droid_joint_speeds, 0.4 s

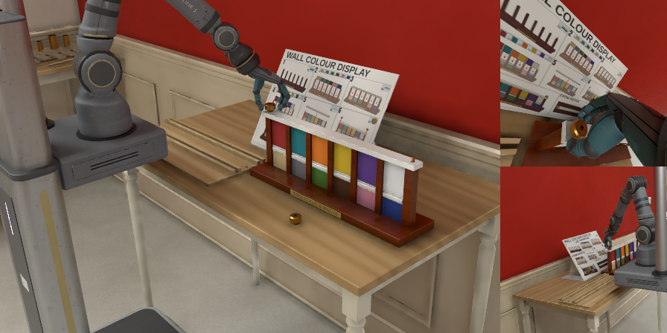R joints 14 9 -18 127 0 8 4, 419 -216 968, -1 0 -100, 82 -58 -1, 35, tips 12 16 104, 20 64 105, 6 64 105. Torso joints 579. Base. Camera -530 -1346 1461, 56 72 -41, 78 -63 -5

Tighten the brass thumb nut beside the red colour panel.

[1.27, 0.10, 1.07, -0.13, 1.62, 0.36, -2.48, 0.56, 0.000, 0.000, 0.000, 0.000, 0.000, 0.000, 0.000, 0.000, 0.000, -0.001, 0.000, 0.000, 0.000]
